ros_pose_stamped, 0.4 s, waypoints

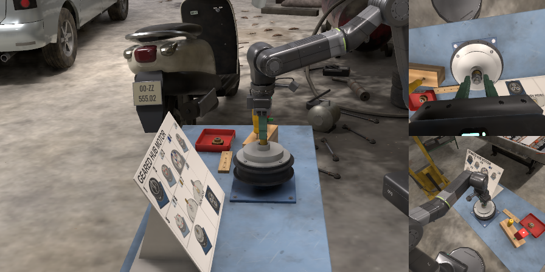R 597 -95 181, 0 0 -100, 42 91 0, 30. Base. Camera 1152 1338 806, -24 -89 -38, -96 27 -4
pose: {position: {x: 0.5970, y: -0.0949, z: 0.1807}, orientation: {x: 0.217, y: 0.976, z: 0.001, w: 0.000}}
gripper: {position: 0.0300}
base: {forward: 0.0000, left: 0.0000, turn_left: 0.000}

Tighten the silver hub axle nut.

pose: {position: {x: 0.5969, y: -0.0953, z: 0.1801}, orientation: {x: 0.217, y: 0.976, z: 0.000, w: 0.000}}
gripper: {position: 0.0031}
